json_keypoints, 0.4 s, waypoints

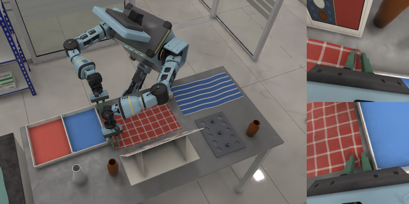R 559 61 867, 31 49 -81, 85 -52 0, 21. L 699 291 867, 31 49 -82, 85 -52 1, 20. Base. Camera 1284 919 2361, -51 -34 -79, -59 80 4
{"right": {"points": [522.4, 1.8, 964.6, 541.7, 71.7, 866.8, 576.6, 50.3, 867.0]}, "left": {"points": [661.7, 231.8, 964.8, 715.6, 280.1, 866.9, 681.5, 301.0, 866.7]}, "base": [0.0, 0.0, 0.000]}

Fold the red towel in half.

{"right": {"points": [515.8, 7.3, 960.4, 540.9, 72.4, 862.0, 562.5, 59.2, 862.0]}, "left": {"points": [653.6, 238.2, 960.2, 700.6, 290.0, 861.9, 679.4, 303.0, 861.8]}, "base": [0.1, -0.1, 0.000]}
